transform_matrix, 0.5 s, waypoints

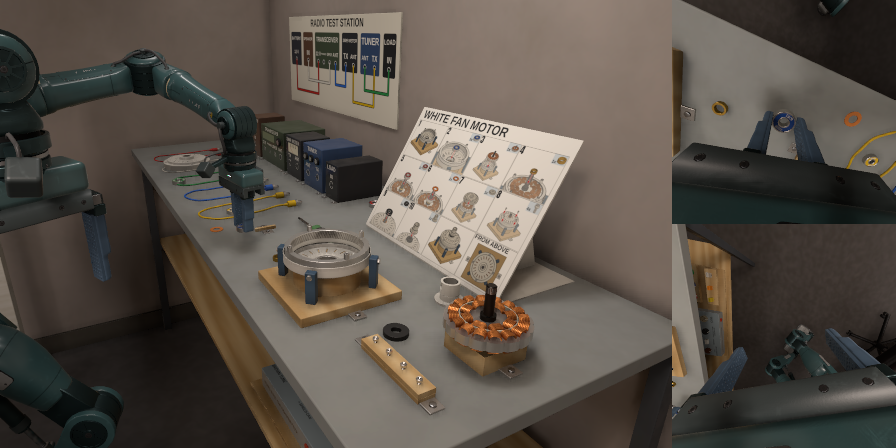R 360 -327 197, 0 0 -100, -70 -72 0, 110. L 505 214 53, -1 1 -100, -53 85 1, 31. Base. Camera 606 -792 436, 9 93 -36, 100 -9 0
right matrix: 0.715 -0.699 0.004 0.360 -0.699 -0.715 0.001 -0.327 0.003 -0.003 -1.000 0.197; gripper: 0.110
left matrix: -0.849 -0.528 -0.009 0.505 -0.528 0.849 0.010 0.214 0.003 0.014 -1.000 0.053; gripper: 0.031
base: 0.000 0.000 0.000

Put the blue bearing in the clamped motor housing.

right matrix: 0.715 -0.699 0.005 0.360 -0.699 -0.715 0.001 -0.327 0.003 -0.004 -1.000 0.197
left matrix: -0.849 -0.528 -0.009 0.439 -0.528 0.849 0.017 0.048 -0.002 0.019 -1.000 0.139; gripper: 0.025
